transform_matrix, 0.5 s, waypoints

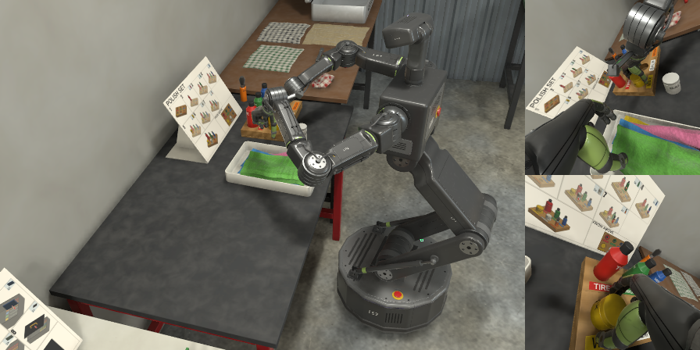R 568 62 62, 0 0 -100, 96 -26 0, 71, tips 15 4 124, 24 90 125, 6 90 125, -10 40 66, -22 39 59. L 468 283 178, 1 0 -100, -83 55 -1, 61, tips 15 -9 124, 24 -84 125, 7 -85 125, -10 -40 66, -22 -39 59. Base. Camera -356 1647 1206, 42 -67 -61, -87 -49 -6
right matrix: 0.264 0.964 0.001 0.568 0.964 -0.264 -0.004 0.062 -0.003 0.002 -1.000 0.062; gripper: 0.071; thumb: 0.015 0.004 0.124; index: 0.024 0.090 0.125; middle: 0.006 0.090 0.125; ring: -0.010 0.040 0.066; little: -0.022 0.039 0.059
left matrix: -0.553 -0.833 0.008 0.468 -0.833 0.553 -0.001 0.283 -0.004 -0.007 -1.000 0.178; gripper: 0.061; thumb: 0.015 -0.009 0.124; index: 0.024 -0.084 0.125; middle: 0.007 -0.085 0.125; ring: -0.010 -0.040 0.066; little: -0.022 -0.039 0.059
base: 0.000 0.000 0.000

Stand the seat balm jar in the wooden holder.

right matrix: 0.264 0.964 0.001 0.564 0.964 -0.264 -0.004 0.061 -0.004 0.002 -1.000 0.097; thumb: 0.015 0.003 0.124; index: 0.024 0.091 0.125; middle: 0.006 0.091 0.125; ring: -0.010 0.040 0.065; little: -0.021 0.039 0.059
left matrix: -0.553 -0.833 0.008 0.468 -0.833 0.553 0.000 0.283 -0.004 -0.006 -1.000 0.178; index: 0.024 -0.085 0.125
